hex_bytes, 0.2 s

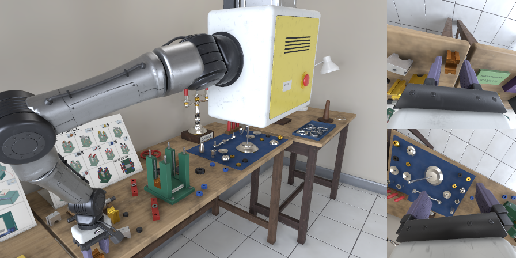R 238 305 1312, 37 93 -5, -12 0 -99, 94. L -297 589 634, 0 100 0, -66 0 -75, 40. Base. Camera 625, -1 32 95, 100 2 0

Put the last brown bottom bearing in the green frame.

800800800800800800000800800800800800800FFF800800800
